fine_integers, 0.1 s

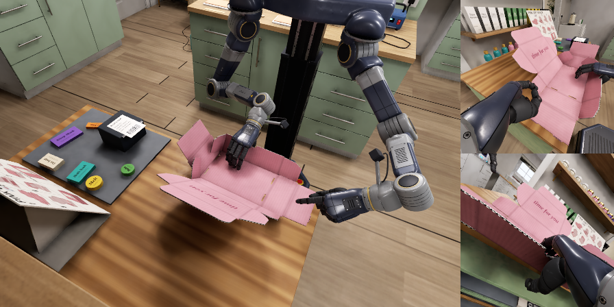R 450 -26 859, 46 -3 -89, 89 -5 46, 58, tips 15 11 125, 21 83 125, 4 84 125, -12 84 122, -27 86 110. L 546 257 949, -39 -43 -81, -74 67 0, 0, tips 33 -79 95, 29 -110 121, 6 -40 65, -10 -37 59, -22 -38 54. Base. Camera 1065 196 1609, -62 -27 -73, -44 90 4
44976,-2628,85914,19984,18966,4622,5757,1506,1069,12471,2134,8284,12501,424,8368,12511,-1213,8441,12158,-2750,8565,10961,54586,25681,94901,10362,-23324,3319,0,3273,-7872,9461,2865,-10959,12107,560,-3969,6453,-962,-3725,5947,-2187,-3792,5432,0,0,0

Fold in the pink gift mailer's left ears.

45177,-2643,84576,20252,19274,4250,5715,1493,1063,12468,2132,8290,12497,511,8332,12778,-1214,8371,12157,-2748,8562,10962,56894,25662,91316,10650,-22625,3744,0,3269,-7846,9503,2861,-10965,12103,564,-3967,6429,-957,-3734,5882,-2181,-3800,5395,-12,4,2
